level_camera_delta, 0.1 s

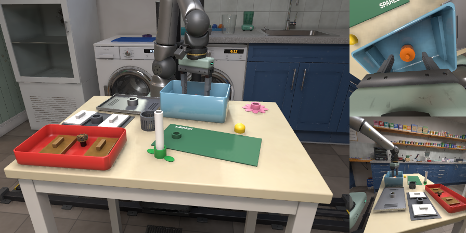R 68 287 828, 0 100 0, -83 0 56, 77. Camera 360, 0 41 91, 100 1 0

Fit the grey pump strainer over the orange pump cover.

R483459487501492500500
